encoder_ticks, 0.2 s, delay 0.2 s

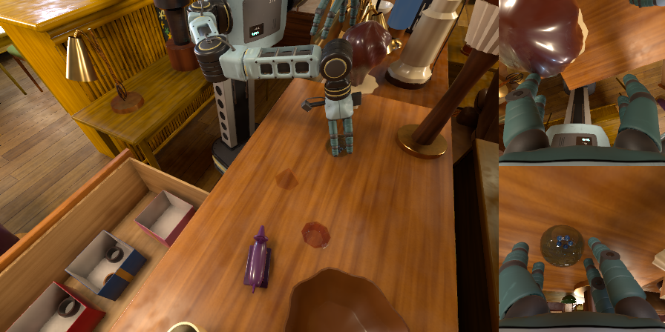R joints 88 33 -78 66 -92 82 82, 631 -175 910, 20 21 -96, -66 75 2, 80, tips 19 -79 124, 19 17 140, -19 10 140, -19 -69 130. L joints 135 2 -107 64 -43 98 -31, 445 -30 1107, 0 0 -100, 0 -100 0, 112, tips 19 66 131, 19 -66 131, -19 -66 131, -19 66 131. Torso joints 592. Camera 846 -686 1371, -49 40 -77, 65 76 -3
3051,2419,1158,2803,998,2987,2981,80,19,-79,124,19,17,140,-19,10,140,-19,-69,130,3584,2065,827,2781,1553,3159,1694,112,19,66,131,19,-66,131,-19,-66,131,-19,66,131,592

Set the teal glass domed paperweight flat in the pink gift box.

3033,2409,1151,2789,987,2963,2977,80,19,-79,124,19,16,140,-19,10,140,-19,-69,130,3584,2066,827,2781,1554,3159,1695,112,19,66,131,19,-66,131,-19,-66,131,-19,66,131,592
